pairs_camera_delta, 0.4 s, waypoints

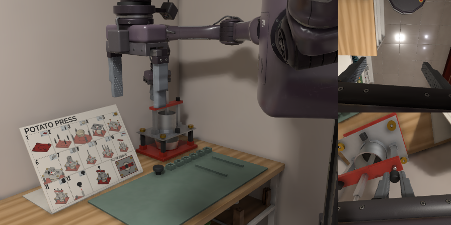R -62 -69 1562, -12 88 45, -85 15 -51, 19. L -56 -31 627, 1 97 26, 68 18 -71, 110. Base. Camera 615, -1 -97 -26

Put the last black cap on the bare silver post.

R: position x=-2 y=+11 z=+3 grip=-19 | L: position x=+0 y=+0 z=+0 rotation rx=+0.1 ry=+0.0 rz=+0.0 | base forward=+0 left=+0 turn_left=+0.0
